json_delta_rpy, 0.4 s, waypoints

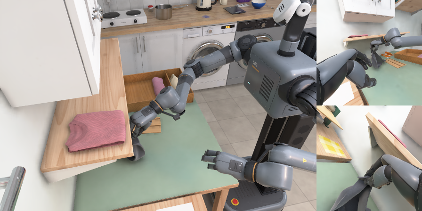R 722 85 1007, 51 6 -86, 74 48 47, 0, tips 16 36 125, 24 51 125, 6 49 126, -14 43 56. L 450 280 1021, 18 -64 -74, -88 24 -42, 38, tips 17 -19 124, 26 -74 125, 6 -74 124, -13 -40 67. Base. Camera 714 732 1699, -12 -76 -64, -98 19 -5

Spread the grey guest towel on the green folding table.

{"right": {"position": {"x": -46.2, "y": 11.4, "z": 20.3}, "rotation": {"roll": 9.4, "pitch": 7.4, "yaw": -0.4}, "thumb": {"thumb_x": 2.5, "thumb_y": 23.9, "thumb_z": -8.5}, "index": {"index_x": -0.8, "index_y": -12.2, "index_z": -4.5}, "middle": {"middle_x": 0.0, "middle_y": -11.6, "middle_z": -6.4}, "ring": {"ring_x": 0.1, "ring_y": -0.3, "ring_z": 0.2}}, "left": {"position": {"x": 0.4, "y": -0.1, "z": -0.4}, "rotation": {"roll": 0.4, "pitch": 0.3, "yaw": 0.5}, "thumb": {"thumb_x": 0.1, "thumb_y": 0.5, "thumb_z": 0.0}, "index": {"index_x": 0.2, "index_y": -0.2, "index_z": 0.0}, "middle": {"middle_x": 0.0, "middle_y": -0.4, "middle_z": 0.0}, "ring": {"ring_x": -0.2, "ring_y": 0.0, "ring_z": -1.3}}}
